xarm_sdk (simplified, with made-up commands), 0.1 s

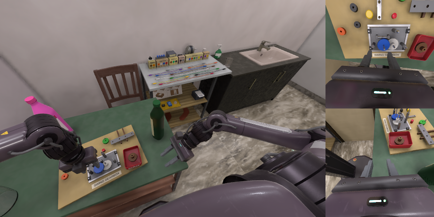R 320 -132 91, 1 77 -64, 100 -1 0, 40. L 413 179 99, 0 0 -100, -1 -100 0, 46. Base. Camera 127 -33 663, 62 -27 -73, -40 -92 0
right.set_servo_cartesian([320.2, -131.6, 90.9, 179.8, -50.0, 89.7])
right.set_gripper_position(309)
left.set_servo_cartesian([413.5, 178.6, 98.7, 179.8, -0.2, -0.6])
left.set_gripper_position(352)
base.move(0.0, 0.0, 0.0)

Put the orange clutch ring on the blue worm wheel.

right.set_servo_cartesian([320.4, -131.4, 91.4, 179.8, -49.9, 89.7])
left.set_servo_cartesian([427.8, 221.2, 99.1, 179.8, -0.1, -5.6])
left.set_gripper_position(290)
